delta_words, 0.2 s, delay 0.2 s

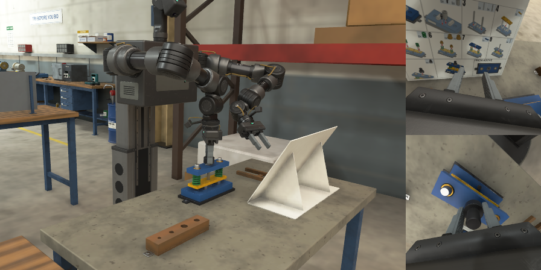R 37 363 1288, 0 100 0, -12 0 99, 40. L 261 329 1394, 46 58 -68, -83 0 -56, 42. Camera 506, 1 21 98, 100 -4 0

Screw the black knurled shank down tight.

R right 0 cw 4 open 15 L right 0
